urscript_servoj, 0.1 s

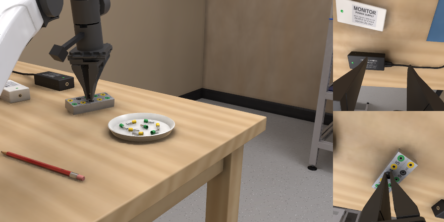R joints 40 57 39 78 92 -1, 425 -1 38, 10 4 -99, -65 76 -4, 7. L joints 0 25 74 82 90 2, 397 296 122, -1 -1 -100, -3 100 -1, 75. Camera 12 -689 264, 65 69 -32, 73 -68 1
servoj([0.7005, 0.9884, 0.6813, 1.3693, 1.6081, -0.0128]) # right
rq_move(232) # right
servoj([0.0055, 0.4393, 1.2831, 1.4298, 1.5653, 0.0364]) # left
rq_move(0) # left

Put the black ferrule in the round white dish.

servoj([0.7005, 0.9897, 0.6724, 1.3753, 1.6097, -0.0112]) # right
rq_move(248) # right
